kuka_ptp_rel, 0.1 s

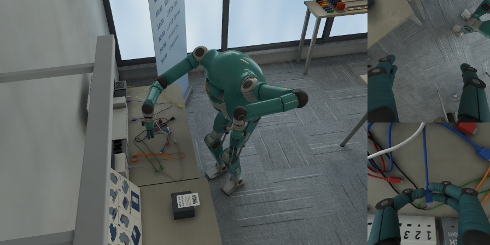R joints 78 32 -46 74 57 -99 -20, 581 -116 795, 4 -4 -100, 38 92 -2, 8, tips 0 -15 129, 12 8 130, -12 13 131. L joints 83 122 -60 126 -68 82 -122, 332 422 995, 1 1 -100, -86 -51 -1, 126, tips 0 75 145, 12 -74 147, -12 -74 147. Torso joints 430. Base. Camera 1191 1276 2312, -39 -62 -69, -82 57 -5

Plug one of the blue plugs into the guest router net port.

R: GRIP(0.0)
